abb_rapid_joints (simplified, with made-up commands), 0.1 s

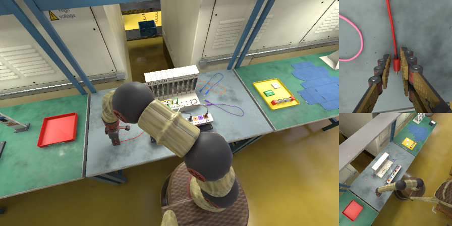R joints -42 25 43 80 24 30 -66, 436 446 23, -8 20 -98, -100 4 9, 19. Torso joints 246. Base. Camera 43 181 921, 50 -12 -86, -23 -97 0
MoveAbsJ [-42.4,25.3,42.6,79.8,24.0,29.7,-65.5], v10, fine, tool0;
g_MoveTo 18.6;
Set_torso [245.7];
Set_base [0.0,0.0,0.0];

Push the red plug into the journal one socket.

MoveAbsJ [-42.3,25.4,42.7,79.8,24.3,29.7,-65.9], v10, fine, tool0;
g_MoveTo 7.3;
Set_base [0.1,0.0,0.0];
